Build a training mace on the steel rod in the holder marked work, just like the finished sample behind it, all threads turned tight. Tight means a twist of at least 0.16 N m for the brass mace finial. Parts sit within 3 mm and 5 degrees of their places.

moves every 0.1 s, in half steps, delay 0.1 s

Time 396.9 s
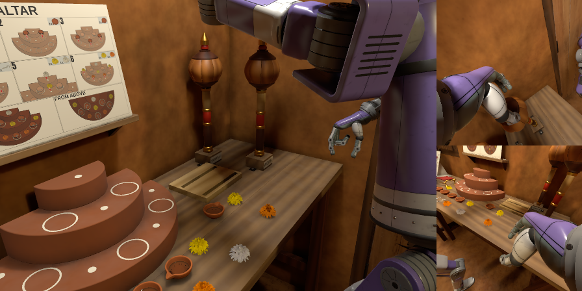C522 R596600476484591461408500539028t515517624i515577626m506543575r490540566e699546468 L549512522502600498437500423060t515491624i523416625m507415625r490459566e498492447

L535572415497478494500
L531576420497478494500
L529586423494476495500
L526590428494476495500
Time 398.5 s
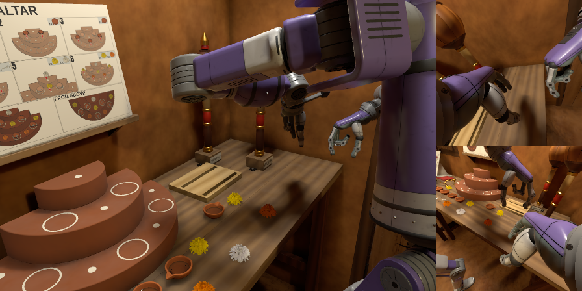C522 R597600476484591461408500539028t515517624i515577626m506543575r490540566e698546468 L563594484517599499497500400060t515491624i523416626m507415625r490459566e486533428

L500614497500480497500e528572482
L500616494501480496500e531570482
L500598497503482497500
L499574499501486499500
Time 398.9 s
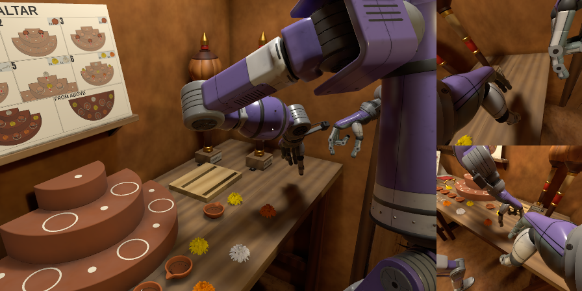C522 R597600476484591461408500539028t515517624i515577626m506543575r490540566e699546468 L563617483520598501512499401060t515491624i523416626m507415625r490459566e491547425

L500540500
hold
hold
hold
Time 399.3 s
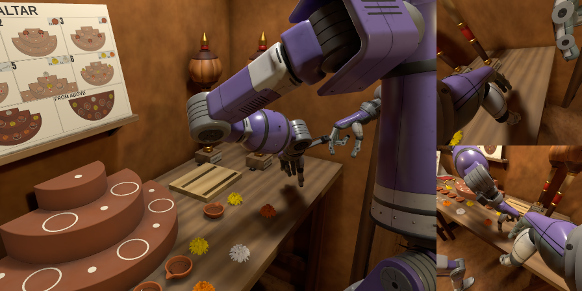C522 R597600476484591461408500539028t515517624i515577626m506543575r490540566e699546468 L564625483520598503516500401060t515491624i523416626m507415625r490459566e494554423

L499500501500498500500
hold
L500500500
hold
hold
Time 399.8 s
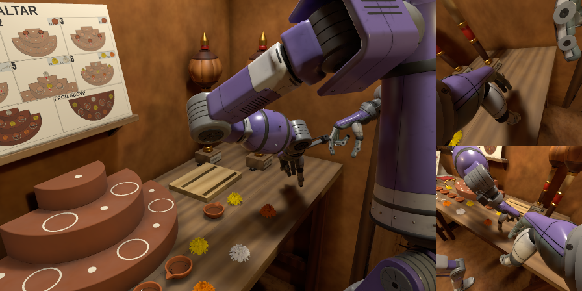C522 R597600476484591461408500539028t515517624i515577626m506543575r490540566e699546468 L563625484520598503517500401060t515491624i523416626m507415625r490459566e494554423

hold
hold
hold
hold
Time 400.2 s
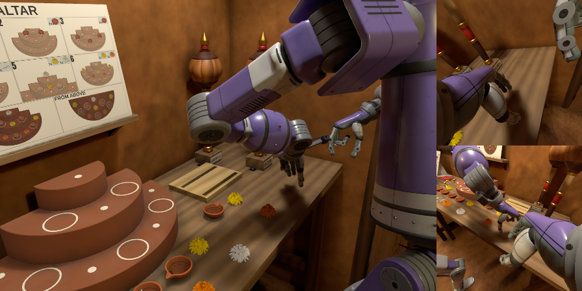C522 R597600476484591461408500539028t515517624i515577626m506543575r490540566e699546468 L563625484520598503517500401060t515491624i523416626m507415625r490459566e494554423

hold
hold
hold
hold
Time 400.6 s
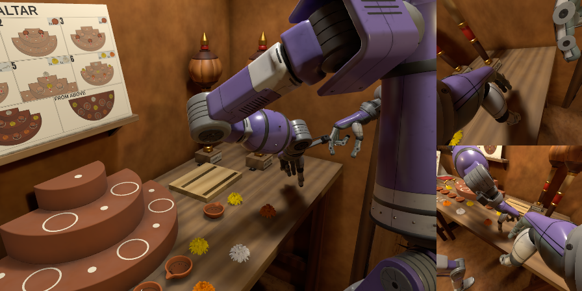C522 R597600476484591461408500539028t515517624i515577626m506543575r490540566e699546468 L563625484520598503517500401060t515491624i523416626m507415625r490459566e494554423

done
